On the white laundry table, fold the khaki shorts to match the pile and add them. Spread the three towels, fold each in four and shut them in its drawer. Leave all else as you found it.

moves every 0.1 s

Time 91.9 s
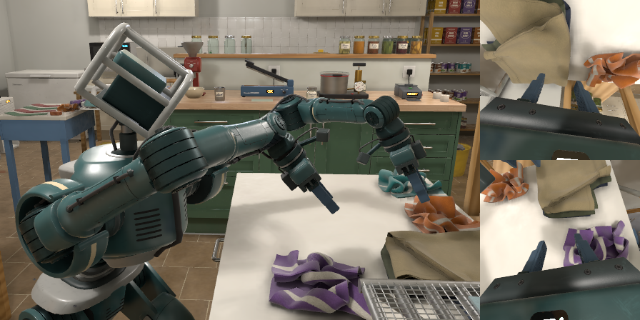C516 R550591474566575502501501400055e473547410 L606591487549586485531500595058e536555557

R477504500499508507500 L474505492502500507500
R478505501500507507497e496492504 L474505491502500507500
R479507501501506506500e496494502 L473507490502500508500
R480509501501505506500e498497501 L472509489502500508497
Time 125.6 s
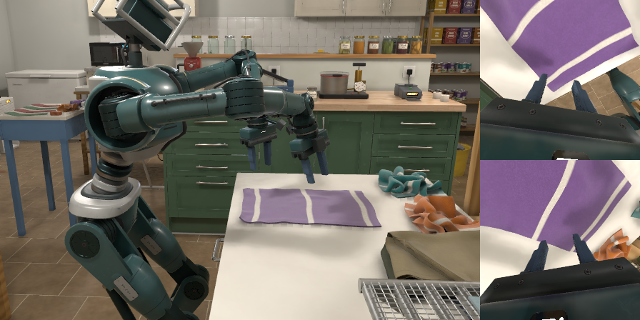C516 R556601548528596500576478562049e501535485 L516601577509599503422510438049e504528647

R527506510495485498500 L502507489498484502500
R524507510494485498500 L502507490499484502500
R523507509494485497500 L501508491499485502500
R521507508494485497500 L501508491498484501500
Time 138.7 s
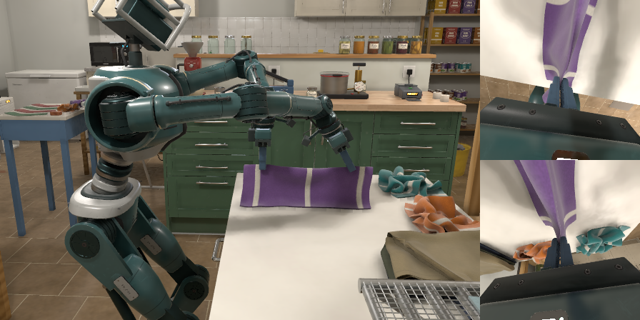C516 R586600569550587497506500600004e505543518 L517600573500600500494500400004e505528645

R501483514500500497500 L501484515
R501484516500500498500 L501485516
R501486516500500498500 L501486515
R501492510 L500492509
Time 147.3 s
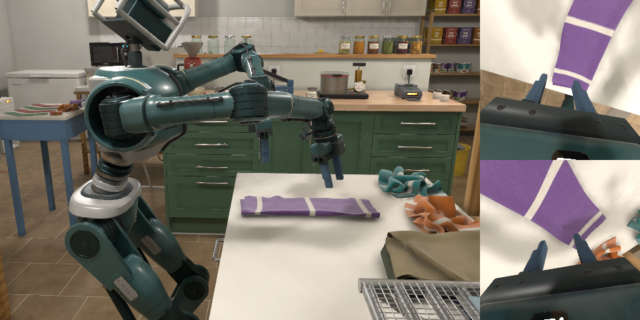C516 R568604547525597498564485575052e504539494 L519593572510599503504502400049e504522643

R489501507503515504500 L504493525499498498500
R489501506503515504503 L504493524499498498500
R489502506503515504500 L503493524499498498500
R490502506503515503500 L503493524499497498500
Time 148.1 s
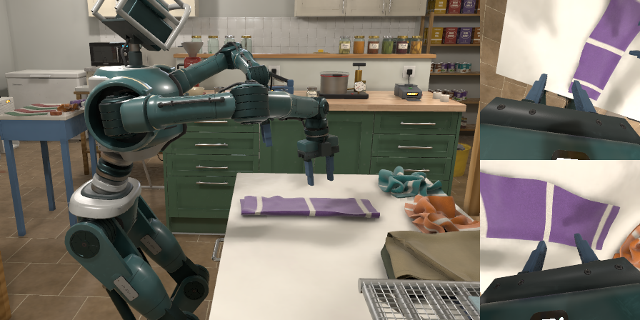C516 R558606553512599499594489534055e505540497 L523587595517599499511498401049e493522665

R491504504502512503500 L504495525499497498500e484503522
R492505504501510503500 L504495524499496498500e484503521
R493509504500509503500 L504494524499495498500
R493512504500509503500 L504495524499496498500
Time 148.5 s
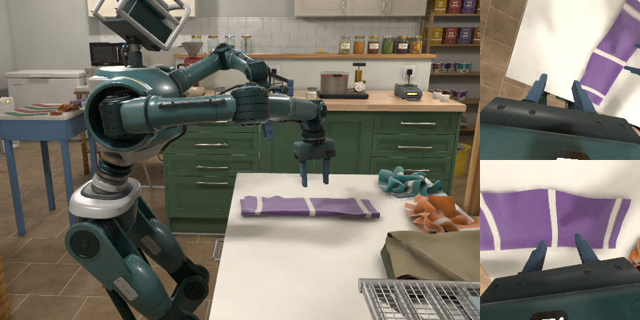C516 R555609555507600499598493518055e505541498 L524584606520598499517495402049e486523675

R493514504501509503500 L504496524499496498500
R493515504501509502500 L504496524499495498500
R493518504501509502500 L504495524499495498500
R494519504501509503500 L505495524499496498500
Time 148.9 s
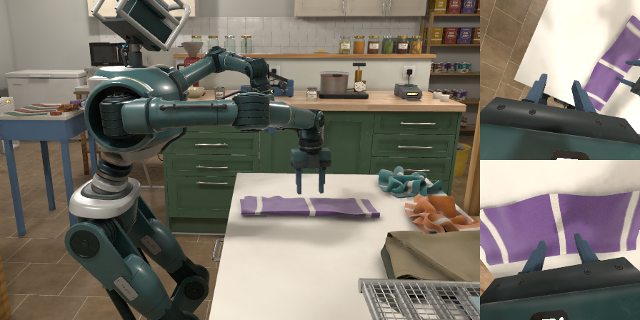C516 R552616557503600500600497504055e505545499 L526582617523597498523492403049e478526683

R495519503500509503500 L505496525499496498500
R495518502500508502500e501507505 L504497523500496498500
R497511501500505501500e500502502 L502498514500497498500
hold
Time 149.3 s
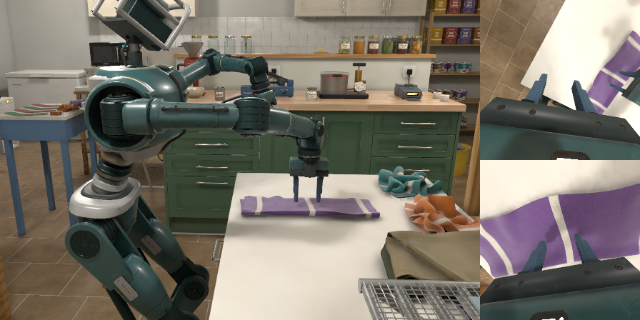C516 R550622557500600500600500494055e506548501 L527581625526596498528491404049e472529688

hold
hold
hold
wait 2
R500499500
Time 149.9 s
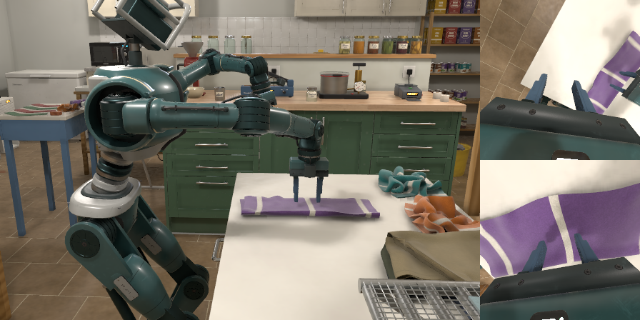C516 R550622557500600500600500494055e506548501 L527581625526596499528491404049e472529688

hold
hold
hold
R500503500
R500507500
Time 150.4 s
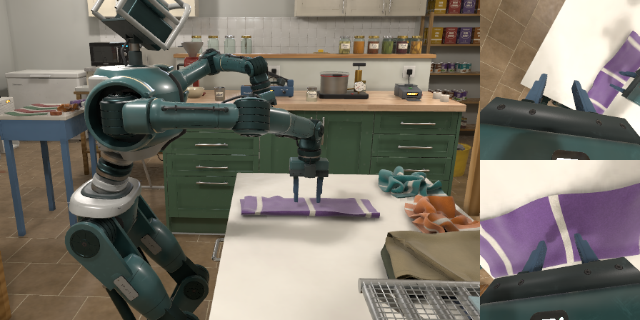C516 R550623557500600500600500494055e506548501 L527581625526596499528491404049e472529688

R500508500
R500507500
R500507500
R500507500
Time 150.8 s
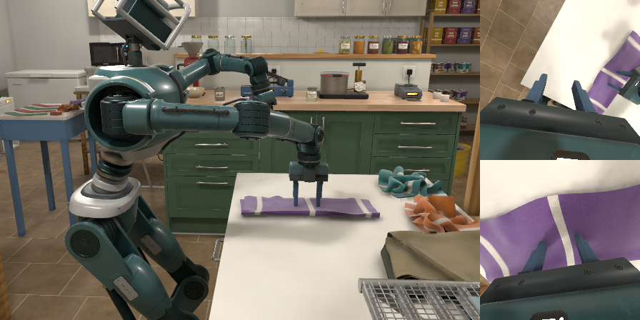C516 R550626557500600500600500494055e506550501 L527581625526596499528491404049e472529688

R500505500
hold
hold
R500502500500500500492
hold
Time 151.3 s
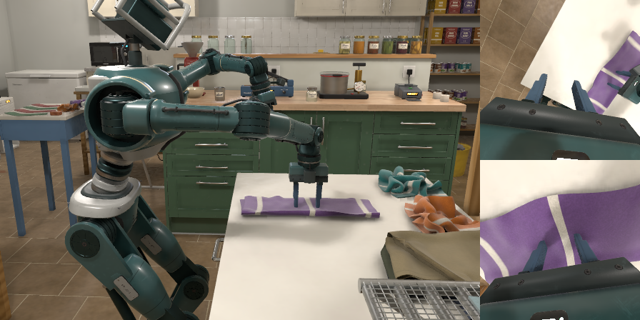C516 R550627557500600499600500494054e506550502 L527581625526596499528491404049e472529688

hold
hold
R500502500501500500493
hold
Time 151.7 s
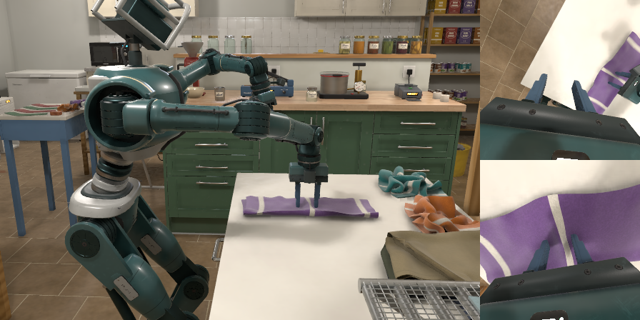C516 R550626558500600500600500494043e506550501 L527581625526596499528491404049e472529688

hold
hold
R500502500500500501493
hold
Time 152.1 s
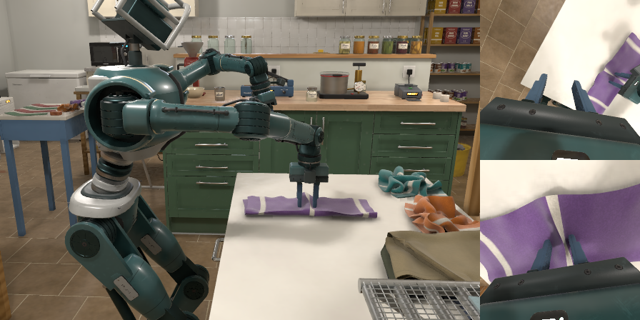C516 R550626558500600500600500494034e506550501 L527581625526596499528491404049e472529688

hold
hold
R499502500500500500493
hold
R500502499
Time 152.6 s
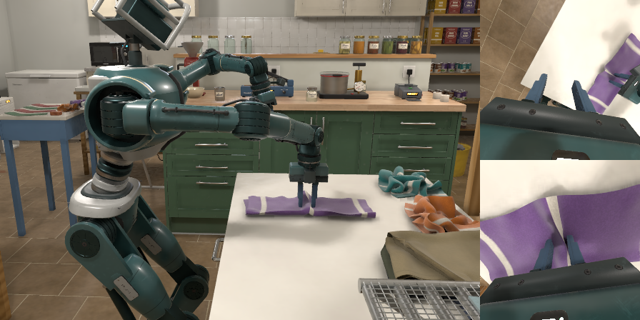C516 R550626558500600500600500495027e506550501 L527581625526596499528491404049e472529688

hold
R500502499499500500493
hold
hold
hold
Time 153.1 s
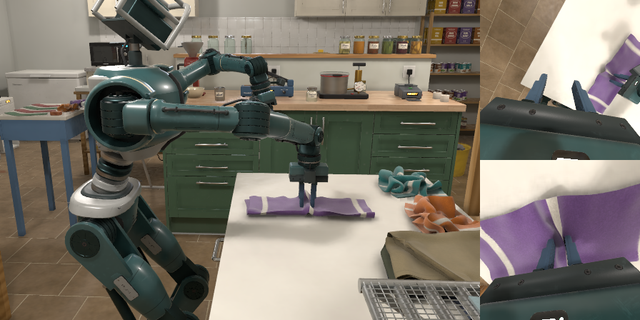C516 R550626558500600500600500495021e506550501 L527581625526596499528491404049e472529688

R500502500500500500492
hold
hold
hold
R500502500500500500493
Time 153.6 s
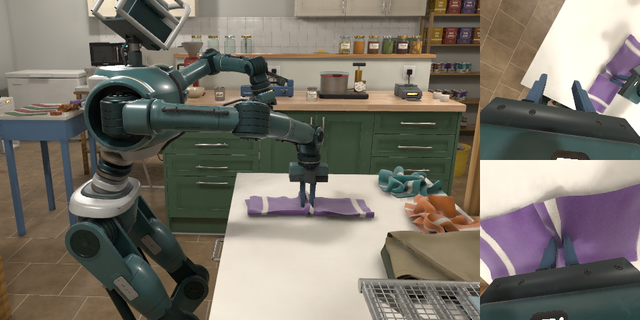C516 R550626558500600500600500495015e506550502 L527581625526596499528491404049e472529688

hold
hold
hold
R500502499500500501494
hold
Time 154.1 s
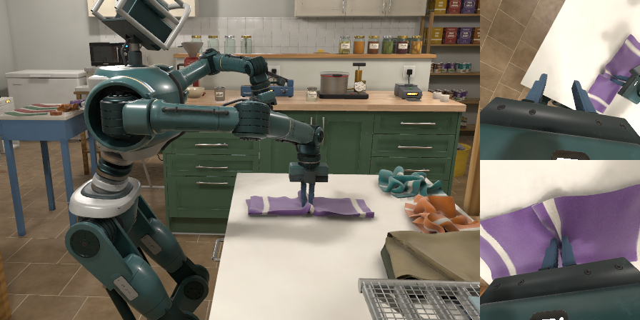C516 R550626558500600500600500495009e506550502 L527581625526596499528491404049e472529688

hold
hold
R500493500
R500484500
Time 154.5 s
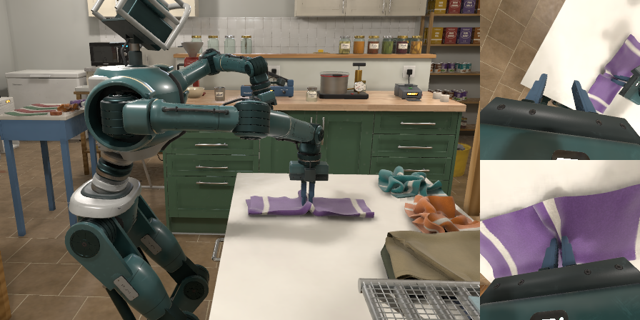C516 R550624558500600500600500495009e506550501 L527581625526597499528491404049e472529688

R500478499
R500477500
R500477500
R500477500500501500500
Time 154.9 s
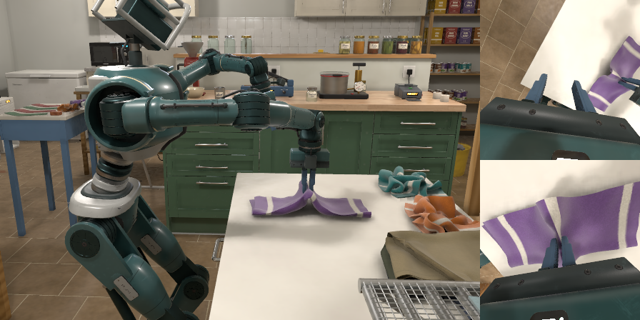C516 R550614557500600500600500495009e505545500 L527581625526596499528491404049e472529688

R500476499500501498500
R501476499500500496500
R501475498500500496500
R501475497500500496500
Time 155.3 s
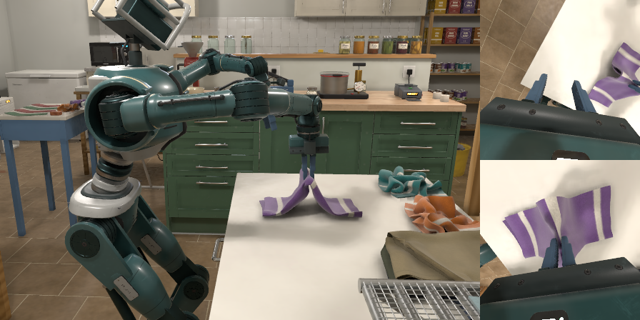C516 R550603557505600500600495494008e504538497 L527581625526596499528491404049e472529688

R501475495499500496500
R501475494499500496500
R501474495500500495500
R501474494500500495500
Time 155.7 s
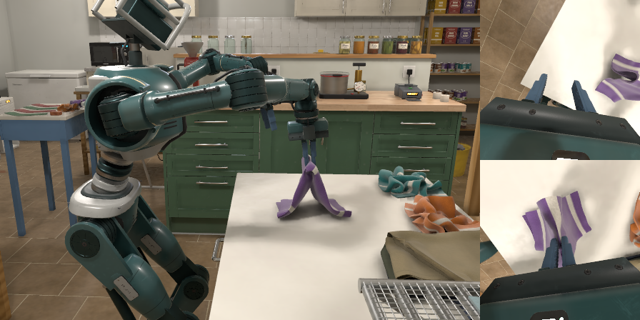C516 R551592554513599499599487494008e503532494 L527581625526596499528491404049e472529688

R501473493500500496500
R501473492500500496500
R500472491499500496500e492482492
R500474492499500496500
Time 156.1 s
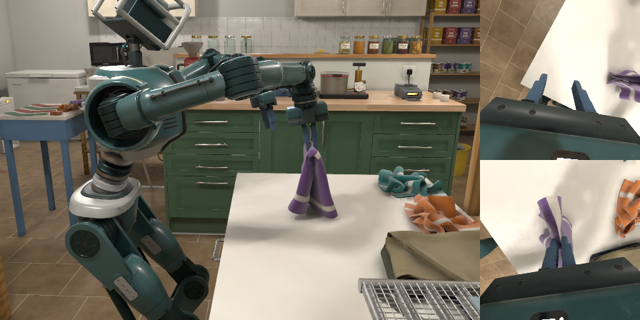C516 R551579551519598499598481494008e500525490 L527581625526597499528491404049e472529688

R500484495
R500495498500500499500
hold
hold
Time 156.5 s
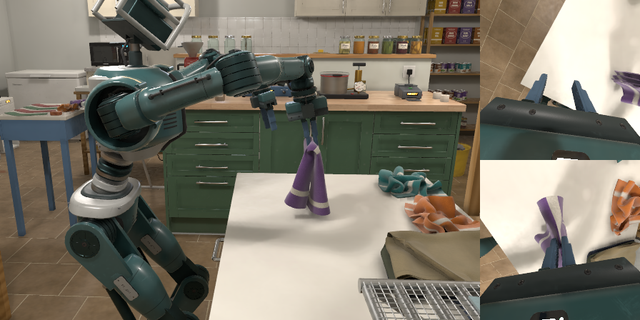C516 R551577550521598499598479494008e498522488 L527581625526596499528491404049e472529688

hold
hold
hold
hold
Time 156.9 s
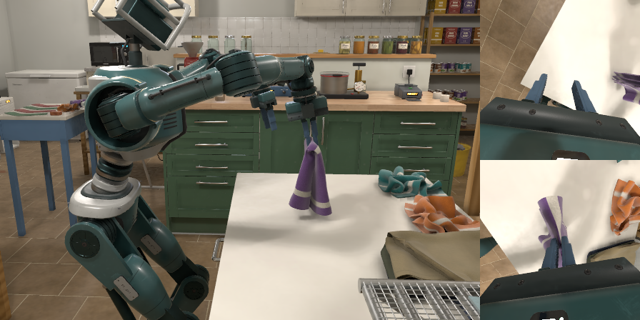C516 R551577550521598499598479494008e498522488 L527581625526596499528491404049e472529688

hold
R500500497
R501499479
R502499459500500499500
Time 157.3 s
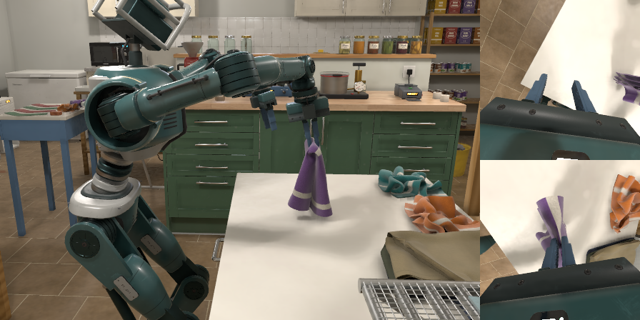C516 R551577546521598498598479494008e497522485 L527581625526596499528491404049e472529688

R502499451
R501499451
R500499454
R500499455500500499500
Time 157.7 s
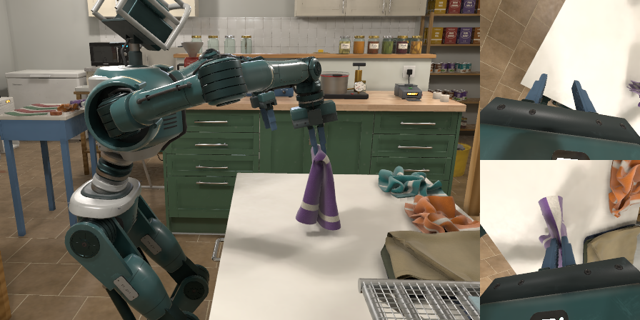C516 R552576522522598499597478494008e490524469 L527581625526596499528491404049e472529688

R500499456e481502473
R500499458500500499500
R500499459
R500499460499500499500
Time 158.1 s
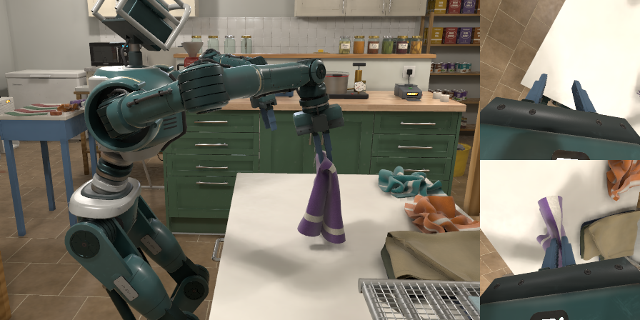C516 R552576506524597499597476494008e482526458 L527581625526597499528491404049e472529688

R500499461
R500499462
R499499464500500499500
R499500465
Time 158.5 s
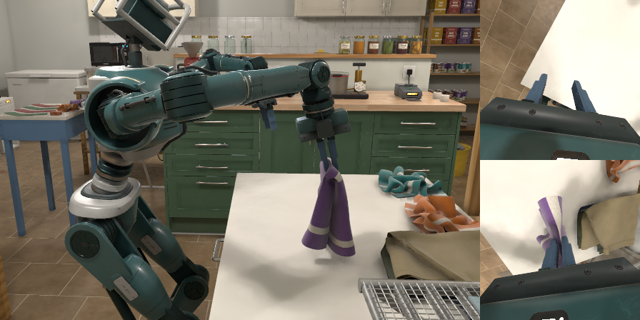C516 R551576487525597499597475495008e475529450 L527581625526596499528491404049e472529688

R499500467500500499500
R499500468e486502490
R499499468499500499500
R499499469
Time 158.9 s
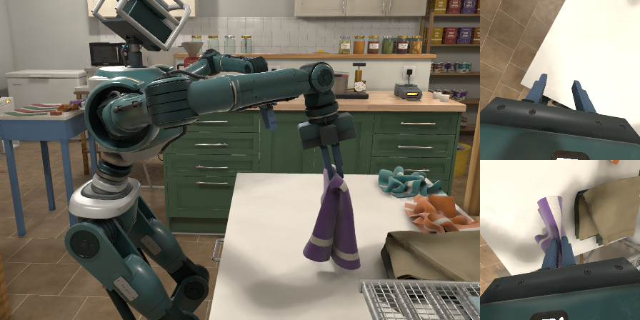C516 R551576472526597498596474495008e469531445 L527581625526597499528491404049e472529688

R499500471500500499500
R499500472500500498500
R498500472
R498500471500500499500
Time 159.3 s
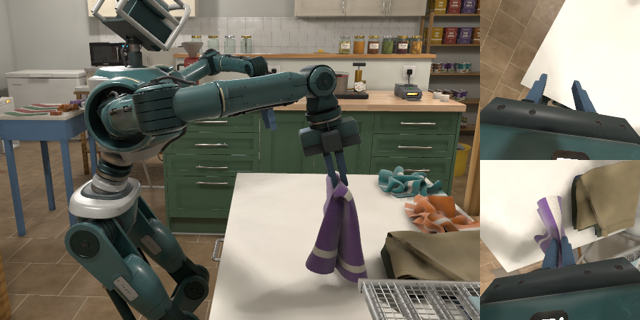C516 R550576459528596498596472495008e464533442 L527581625526596499528491404049e472529688

R498502472500500498500
R497503474
R496503480500500498500
R496503487
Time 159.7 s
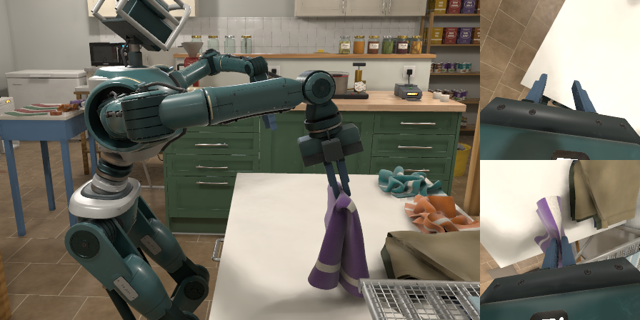C516 R549577450530595499595470495008e459536439 L527581625526596499528491404049e472529688

R496505494499500499500
R495506499499500498500
R493507501500500498500
R492508501
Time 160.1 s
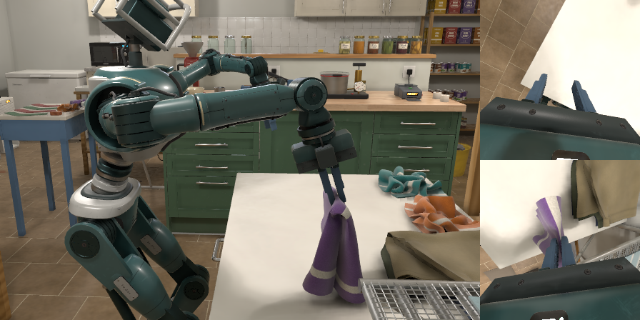C516 R546580449533595498594467495008e456538437 L527581625526596499528491404049e472529688

R491510501500500499500
R489511500500500498500
R487510500500500498500
R485511501500500498500
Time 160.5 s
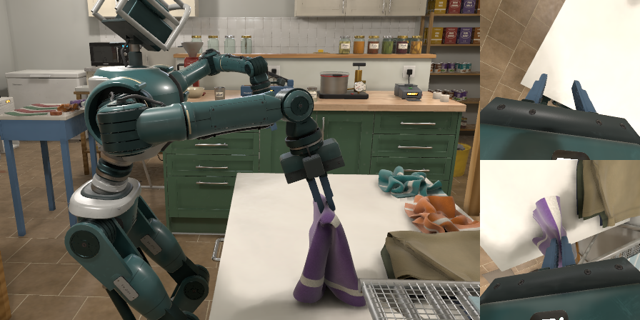C516 R541585449535594498594465495008e450541435 L527581625526597499528491404049e472529688

R483512502500500498500
R481512502501500498500
R479513501501500498500
R479514501500500498500
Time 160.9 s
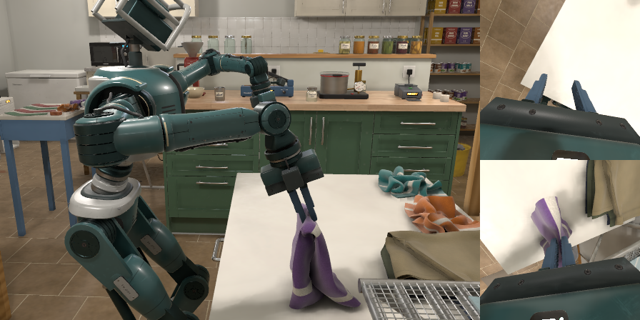C516 R532590449538592498592462495008e440545432 L527581625526597499528491404049e472529688

R480517501500500498500
R480519501500500498500
R479522501500500497500
R478524501
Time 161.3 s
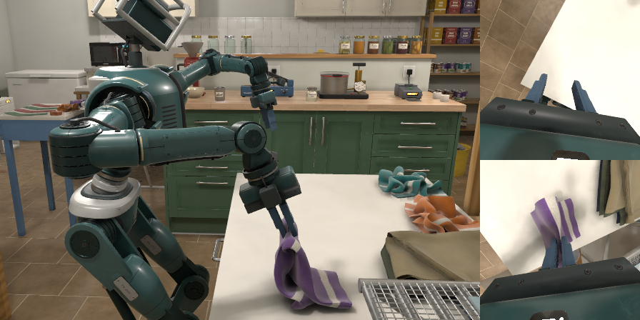C516 R524598450541591498591459495008e430549431 L527581625526597499528491404049e472529688

R478525501500500498500
R478526502500500497500
R479525502e474509503
R480523501500499498500
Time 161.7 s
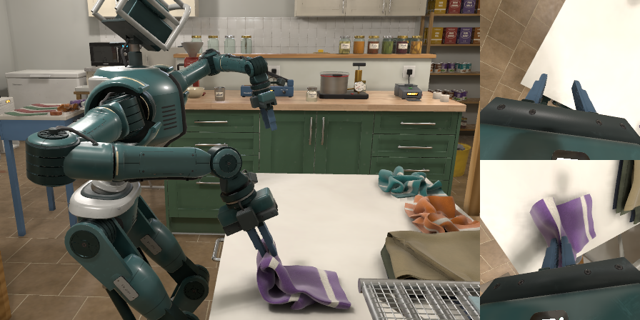C516 R514611450544590497589455495008e419553432 L527581625526596499528491404049e472529688

R482520501500499497500
R482518501500500498500
R484515501
R486512501500500498500
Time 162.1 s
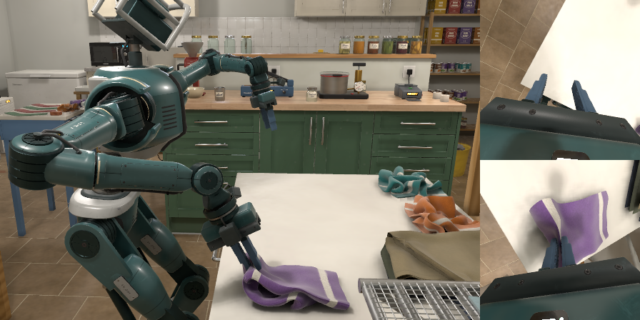C516 R507617451547588497588453495008e410555434 L527581625526596499528491404049e472529688

R486511501
R487509501500500498500
R489508501e487506505
R490506501500500499500e489506505
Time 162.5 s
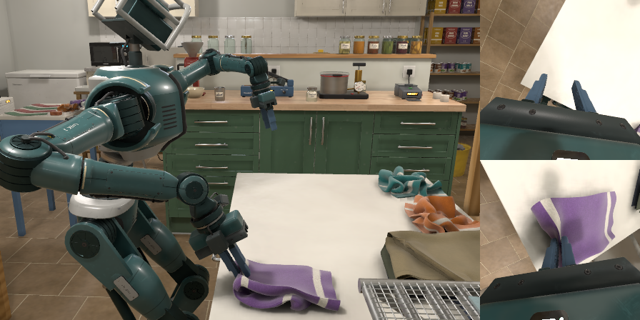C516 R501622451549587497587451495008e404556436 L527581625526596499528491404049e472529688

R494503500
hold
hold
hold
R500500500500500500504
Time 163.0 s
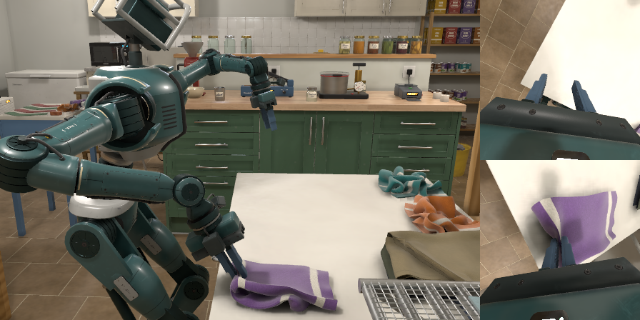C516 R500623451550587497587450495008e402557436 L527581625526597499528491404049e472529688

R499500500500500501508
R498499500
R498499500500500502508
R498498500
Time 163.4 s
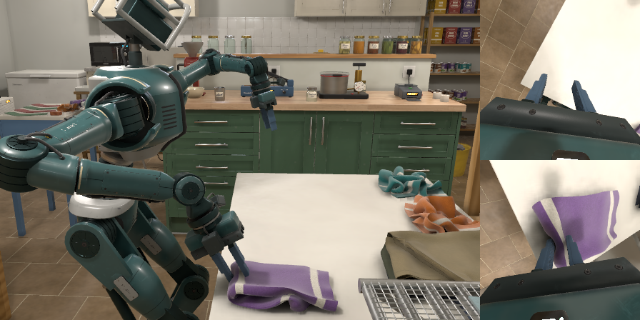C516 R499622451548588497588452495024e402556436 L527581625526596499528491404049e472529688

R498497500501500502505
R495495500501500504500
R493493500500500506506
R492489501500500507500
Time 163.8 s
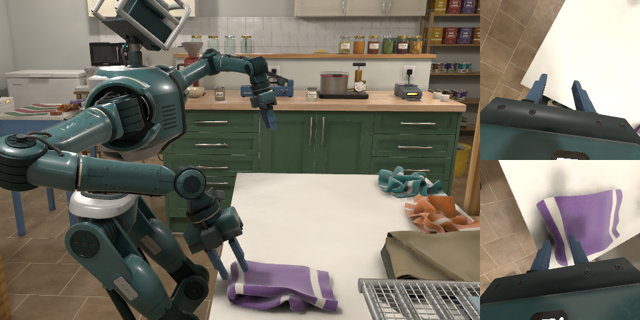C516 R497620451543590498590457495035e402556436 L527581625526596499528491404049e472529688

R493486501500500507503
R497485501500500506500
R501485501500500506500
R504483502500500507500
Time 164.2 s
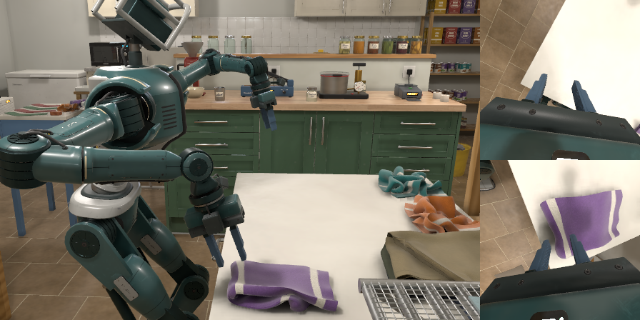C516 R496613452532595498594468495038e404555435 L527581625526596499528491404049e472529688

R506481503501500507505
R509479505501500506500
R512478506500500506503
R515476507500500506500
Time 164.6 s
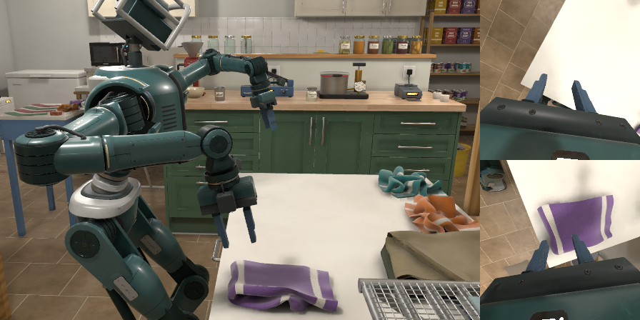C516 R499604454524597499597476495046e414553433 L527581625526596499528491404049e472529688

R518474508500500506503
R521473509500500507500
R522474509500500506500
R514483505500501503500
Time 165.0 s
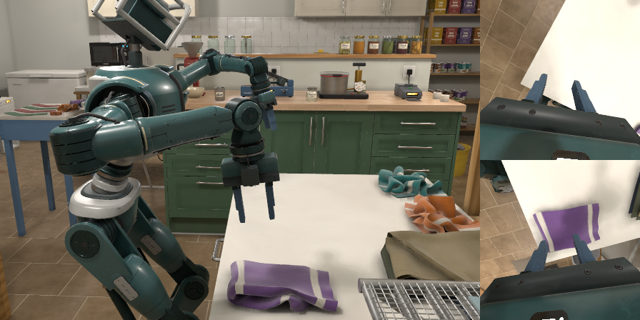C516 R509592458514599499599486495049e431548431 L527581625526597499528491404049e472529688

hold
R500500500500500500500
hold
R501500501 L501500500500501500500
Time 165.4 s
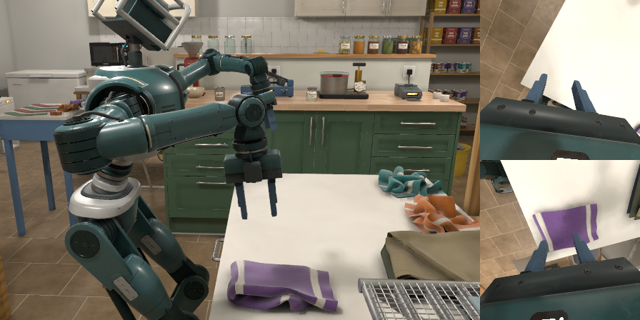C516 R509591458514599499599486494049e433547431 L527581625526596499528491404049e472529688

R506499506501503499500 L506500497502507500500
R513498511502506498500 L510500495505514499500
R516497512502508497500 L512500494506516498500e509493492
R516496513502508497500 L512500494505516498500
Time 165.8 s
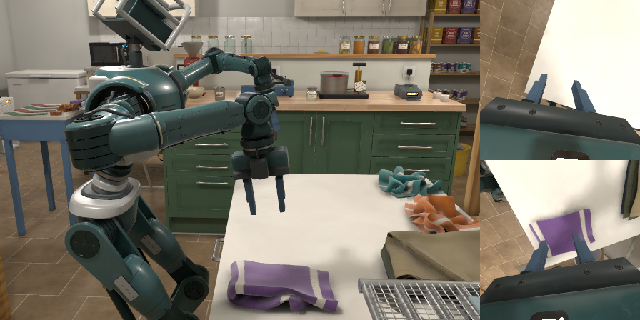C516 R515590463517599500597483485049e437546432 L532581622528596500508498400049e475528686

R515496513502507497500 L512499495506517498500
R515497513502507497500 L512500495506517499500
R516496513502508497500 L512499494505516499500
R516496513502508497500 L512499494505516498500
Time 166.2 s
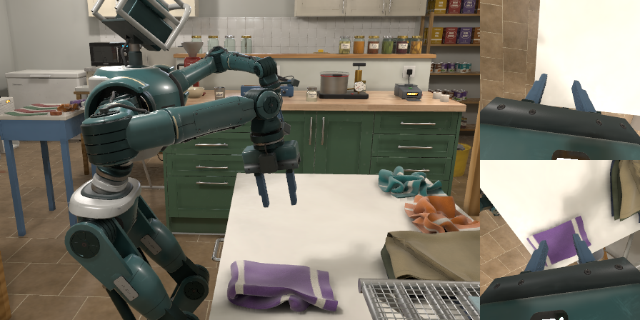C516 R522588469521598501594480473049e444544433 L537581620530596501483506402049e479527682

R515497513502507497500e514493504 L512500494506516498500
R515497513502507497500e513491504 L511500494506516498500
R516496513502507497500e514495504 L512500494505516498500
R515497513502508497500e515496505 L512500494505516498500
